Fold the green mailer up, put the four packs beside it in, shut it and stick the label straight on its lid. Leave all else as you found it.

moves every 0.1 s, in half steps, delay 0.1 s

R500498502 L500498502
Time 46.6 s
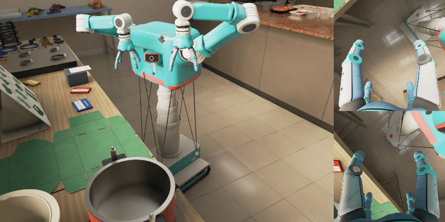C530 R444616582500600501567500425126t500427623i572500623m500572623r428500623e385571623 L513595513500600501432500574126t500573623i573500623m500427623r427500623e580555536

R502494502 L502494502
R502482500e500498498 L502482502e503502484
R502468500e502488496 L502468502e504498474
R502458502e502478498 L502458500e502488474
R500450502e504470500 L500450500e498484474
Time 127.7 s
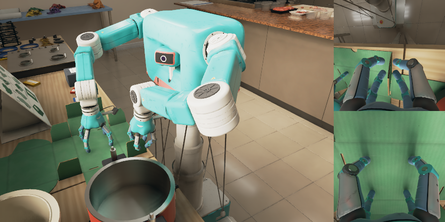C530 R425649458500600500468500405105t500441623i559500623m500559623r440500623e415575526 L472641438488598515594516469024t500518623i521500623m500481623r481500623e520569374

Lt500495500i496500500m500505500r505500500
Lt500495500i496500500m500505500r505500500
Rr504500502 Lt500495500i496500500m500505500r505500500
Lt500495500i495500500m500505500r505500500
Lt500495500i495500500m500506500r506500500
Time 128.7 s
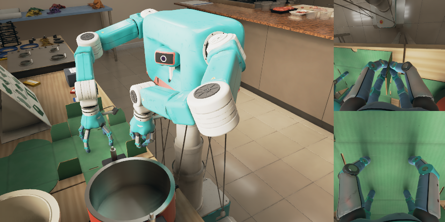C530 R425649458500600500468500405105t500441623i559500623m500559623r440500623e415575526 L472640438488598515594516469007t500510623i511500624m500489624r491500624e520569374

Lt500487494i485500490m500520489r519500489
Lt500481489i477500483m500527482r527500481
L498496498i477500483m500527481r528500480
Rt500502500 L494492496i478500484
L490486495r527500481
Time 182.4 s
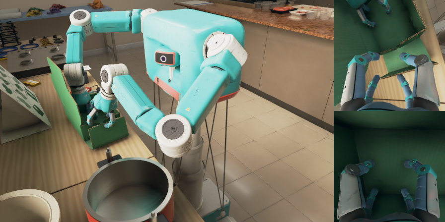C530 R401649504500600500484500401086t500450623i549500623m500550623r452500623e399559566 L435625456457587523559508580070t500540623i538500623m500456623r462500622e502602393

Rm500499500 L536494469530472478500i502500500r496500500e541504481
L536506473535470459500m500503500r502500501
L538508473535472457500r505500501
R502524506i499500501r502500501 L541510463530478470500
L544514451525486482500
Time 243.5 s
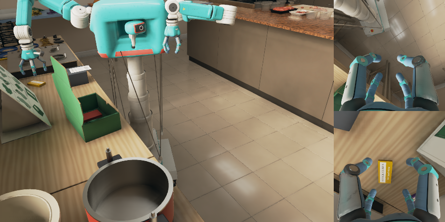C530 R308629602500600500409500459097t500445623i555500623m500555623r445500623e309528657 L504603591499600500579501561050t500532623i532500623m500468623r468500623e574563605

R472526528500504500500
R478526522500504500500
R483528515
R489528511500502500500
R494520504e491512491
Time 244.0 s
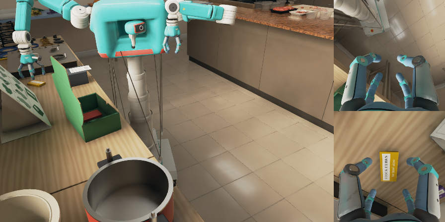C530 R302637608500600500408500462097t500445623i555500623m500556623r445500623e308528656 L504603591499600500579501561050t500532623i532500623m500468623r468500623e574563605

hold
hold
hold
R502516502500502500500t500499500i501500500m500501500r499500500
R502532502t500498500i502500500m500502500r498500500
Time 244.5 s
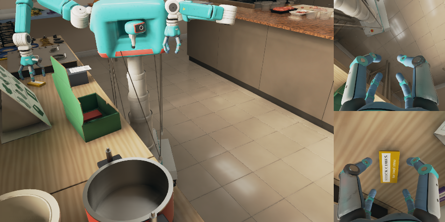C530 R301639608500600499407500463098t500445623i555500623m500556623r445500623e307530654 L504603591499600500579501561050t500532623i532500623m500468623r468500623e574563605

R500534502500502500500
R500530502
R500526502
R500522500
R500512500
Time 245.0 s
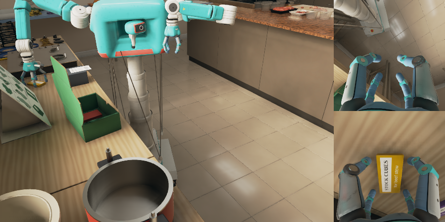C530 R301648608500600500407500464101t500443623i557500623m500557623r443500623e304533647 L504603591499600500579501561050t500532623i532500623m500468623r468500623e574563605

hold
hold
Rt500505500i496500500m500496500r505500501
Rt500513500i488500500m500489500r513500501
hold
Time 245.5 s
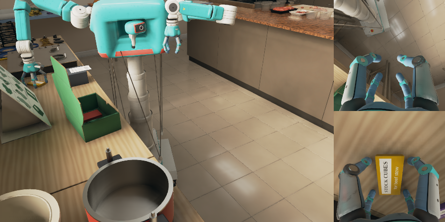C530 R301649608499600500407500464099t500444623i556500623m500556623r443500623e304534646 L504603591499600500579501561050t500532623i532500623m500468623r468500623e574563605

Ri488500500m500488500r513500500
Ri488500500m500488500r512500500
Rt500504500i488500500m500488500r512500500
Rt500504500i488500500m500488500r512500500
Rt500494500i499500500m500488500r512500500
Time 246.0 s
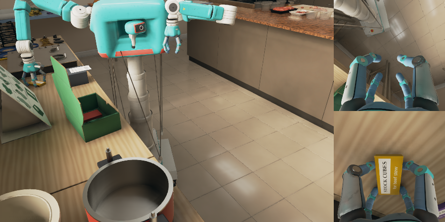C530 R301648608499600500407499464072t500455624i541500623m500540623r454500623e304533646 L504603591499600500579501561050t500532623i532500623m500468623r468500623e574563605

Rt500503499i495500499m500496499r506500500
Rt500510498i487500497m500489497r513500498
R500504500500500498500t500517497i479500494m500481494r521500496
Rm500479494r523500496
Rr522500496
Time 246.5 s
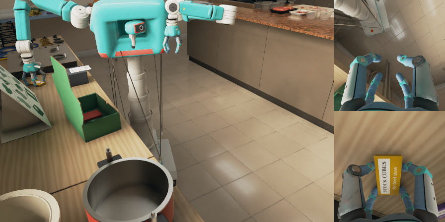C530 R301649609500600500407500464068t500456623i538500622m500538622r456500622e304533646 L504603591499600500579501561050t500532623i532500623m500468623r468500623e574563605

Ri482500496m500482496
hold
hold
hold
hold
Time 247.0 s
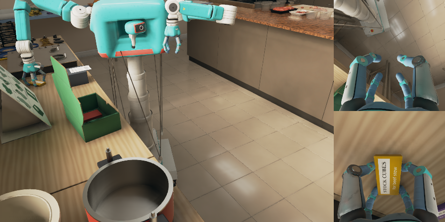C530 R301649609500600501407500464067t500456623i537500622m500537622r456500622e304534646 L504603591499600500579501561050t500532623i532500623m500468623r468500623e574563605

hold
hold
hold
hold
hold
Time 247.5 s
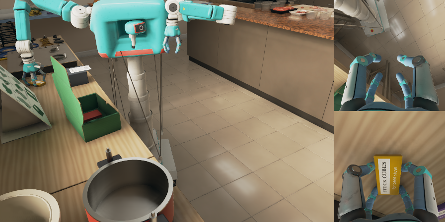C530 R301649609500600500407500464067t500456623i537500622m500537622r456500622e304534646 L504603591499600500579501561050t500532623i532500623m500468623r468500623e574563605

Ri482501496m499482496r521501497
R502498500i482501496m499482496r521501497
R502478500i482501496m498482496r521501497
R500454500i482501495m498482495r522501496
R500432502i482501495m498482495r522501495
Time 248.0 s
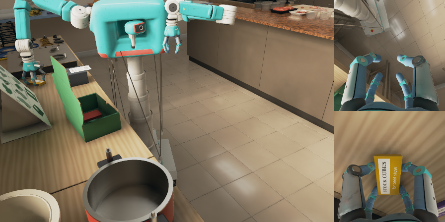C530 R301646608500600500407500464067t500457623i537500623m500537623r457500623e305533647 L504603591499600500579501561050t500532623i532500623m500468623r468500623e574563605

R502420500i482501495m498482495r522501495e527478562
R511414491i482501495m498482495r522501495e526482558
R525414480500498500500i482501495m498482495r522502496
R547432464500488500500i482502495m498482495r521502496
R568458449500480500500i482502495m498482495r521502496
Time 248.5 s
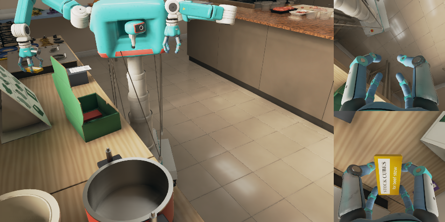C530 R305625605500600500407500462067t500457623i537500623m500537623r457500623e311527661 L504603591499600499579501561050t500532623i532500623m500468623r468500623e574563605

R580480438500478500500i482502495m498482495r521502495
R581492436500478500500i482502495m498482495r522502495
R583496436500478500500i482502495m498482495r521502495
R583498436500480500500i482502495m498482495r521502496
R583498436500480498500i482502495m497482495r521502496
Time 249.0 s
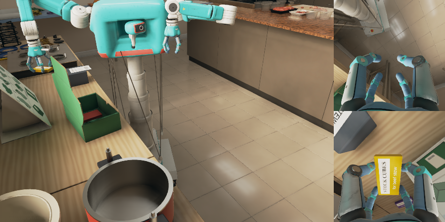C530 R327621588500600500417500444067t500457623i537500623m500537623r457500623e306530648 L504603591499600500579501561050t500532623i532500623m500468623r468500623e574563605

R583498436500478498500i482502495m497482495r521502496
R581496436498478500500i482502495m497482495r521502496
R582496438498480500500i482502495m497482495r521502495
R584496438500480500500i482502495m497482495r521502495
R584498438500480500500i482502495m497482495r522502495
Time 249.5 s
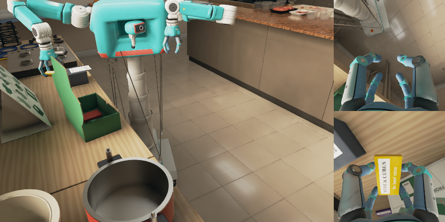C530 R350621570500600500430500428067t500457623i537500623m500537623r457500623e302541621 L504603591499600499579501561050t500532623i532500623m500468623r468500623e574563605

R583496436498480498500i482502495m497482495r522502495e532532397
R581496436498478498500i482502495m497482495r522503495e545526400
R582496438500478500500i482503496m497482495r521503496
R582498438500480500500i482503496m497481495r521503496
R581496436500480500500i482503495m497481495r522503495
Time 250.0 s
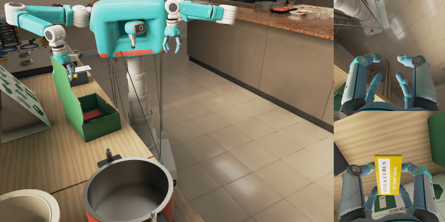C530 R372621551500600500446500416067t500457623i537500623m500537623r457500623e312550593 L504603591499600500579501561050t500532623i532500623m500468623r468500623e574563605

R581496436498478500500i482503495m497481495r522503495
R577496432498478500500i482503495m497481495r522503495
R573496426500480500500i482503496m497481495r521503496
R566496421500480500500i483503496m497481495r521503496
R560496417498478498500i483503495m497481495r522503495e581510452
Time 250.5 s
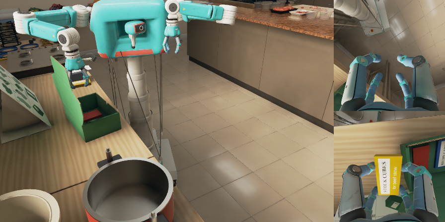C530 R393621531500600501464500407067t500457623i537500623m500537623r457500623e332557572 L504603591499600500579501561050t500532623i532500623m500468623r468500623e574563605

R550498414498478498500i483503495m497481495r522503495e581508458
R544502412498480500500i483503495m497481495r522503495
R533522429498484500500i483503496m497481495r521503496
R522546450500490500500i483503496m497482495r520503496
R508564475500496500500i483503496m497482495r520503496
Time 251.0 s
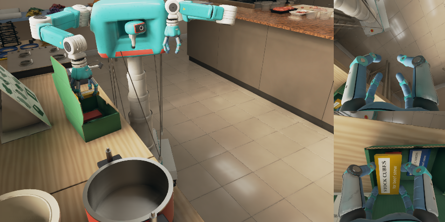C530 R405625509500600500481500402067t500457623i537500622m500537623r458500623e354561561 L504603591499600500579501561050t500532623i532500623m500468623r468500623e574563605

R502568494i483503496m497482495r520503496
R498560500i483503496m497482495r520503496
R500548502t500512498i484503496m497482495r520503496
R500540502i484503496m497482495r520503496
R500534502i484504496m497482495r520504496
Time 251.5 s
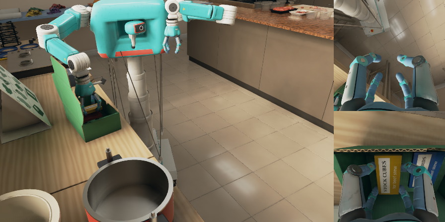C530 R406642507500600500482500402067t500457623i537500622m500537623r458500623e359571560 L504603591499600500579501561050t500532623i532500623m500468623r468500623e574563605

R500518502i484504496m497482495r520504496
Ri484504496m497482495r520504496
R498498502i484504496m497482495r520504496
Ri484504496m497482495r520504496
Rt500509499i488503497m497487497r515503497
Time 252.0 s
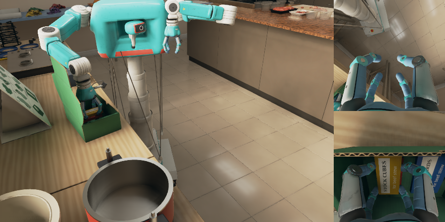C530 R406645507500600500482500402067t500457623i537500622m500537623r458500623e360574560 L504603591499600500579501561050t500532623i532500623m500468623r468500623e574563605

Rt500503500i496501500m499495500r505501500
Rt500499500i501500500m500501500r499500500
Rt500498500i502500500m500502500r498500500
Rt500497500i503500500m500503500r497500500
Rt500496500i503500500m500503500r496500500
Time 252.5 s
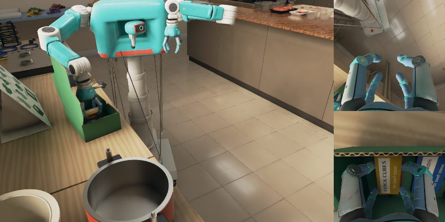C530 R406645507500600500482500402072t500455623i540500623m500540623r455500623e360574560 L504603591499600500579501561050t500532623i532500623m500468623r468500623e574563605

Rt500488500i516500500m500516500r488500500
Rt500479499i528500499m500527498r477500499
Rt500482500m500526499r481500500
Rt500489500i514500499m500515499r489500500
Ri504500500m500504500
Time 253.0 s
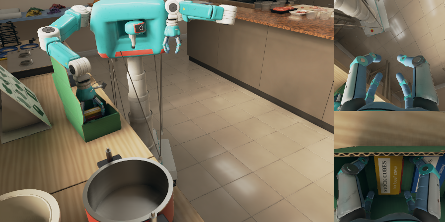C530 R406646507500600500482500402117t500434623i565500623m500565623r435500623e360574560 L504603591499600500579501561050t500532623i532500623m500468623r468500623e574563605

hold
Rt500501500
hold
hold
Rt500501500
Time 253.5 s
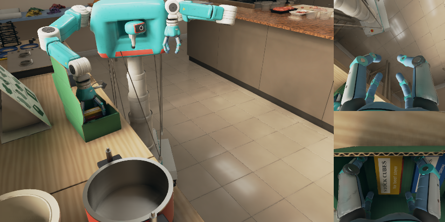C530 R406646507500600500482500402119t500434623i566500623m500566623r434500623e360574560 L504603591499600500579501561050t500532623i532500623m500468623r468500623e574563605

R500494502
R500474502
R500450502e492468499
R498430502
R496418506500498500500
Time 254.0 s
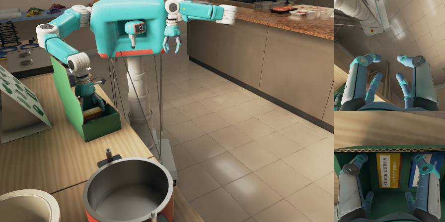C530 R406636507500600500482500402118t500435623i566500623m500566623r434500623e359568560 L504603591499600500579501561050t500532623i532500623m500468623r468500623e574563605

R488418527500494500500
R478430552500488500500
R466452575500482500500
R455476590500478500500e416474536 Le500502500
R447490592500478500500e413478545
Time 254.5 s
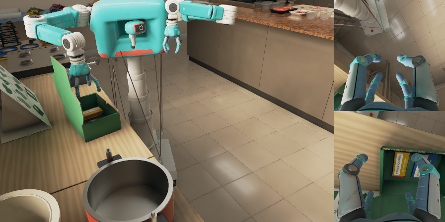C530 R400622520500600500493500400118t500435623i566500623m500566623r434500623e347560564 L504603591499600500579501561050t500532623i532500623m500468623r468500623e574563605

R440496589500478500500e419484548
R432498581502476500500e424484554
R425498574502476500500
R417498566500476502500
R414496561500476500500
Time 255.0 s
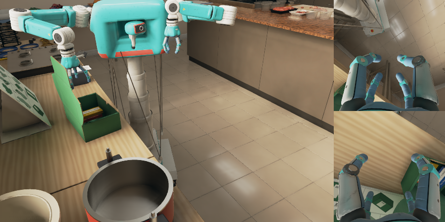C530 R382621542500600500515500401118t500435623i566500623m500566623r434500623e324555578 L504603591499600500579501561050t500532623i532500623m500468623r468500623e574564605

R412498559502476500500
R410498559500478500500
R410498559500478502500
R412498557500476502500
R412498557502476500500
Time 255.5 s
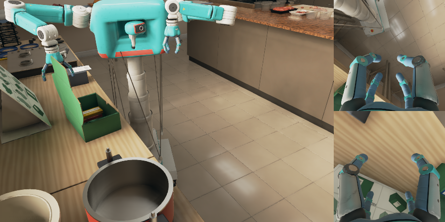C530 R358621558500600500536499407118t500435623i566500623m500566623r434500623e307548602 L504603591499600500579501561050t500532623i532500623m500468623r468500623e574563605

R410498557502476500500
R410498557500478500500
R410500559500478502500
R410500557500476502500
R412498557500476500500
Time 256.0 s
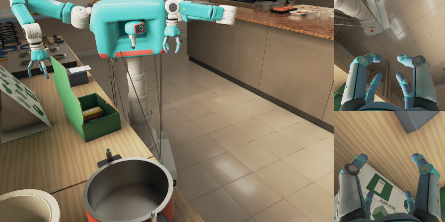C530 R333621574500600500556500417118t500435623i566500623m500566623r434500623e302538630 L504603591499600500579501561050t500532623i532500623m500468623r468500623e574563605

R410498555500476500500
R408498551500476500500e513478563
R405498543500476500500e510490551
R402500533500476502500
R399502516500476502500
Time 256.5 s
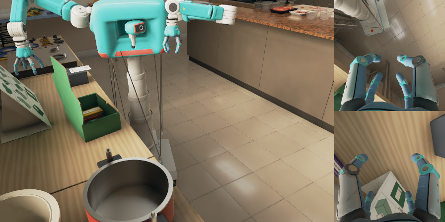C530 R308621588501600500573499431118t500435623i566500623m500566623r434500623e306530649 L504603591499600499579501561050t500532623i532500623m500468623r468500623e574563605

R396502500500476500500
R397504488500474500500
R396504482500474502500
R398508482500476502500
R400514481500476500500
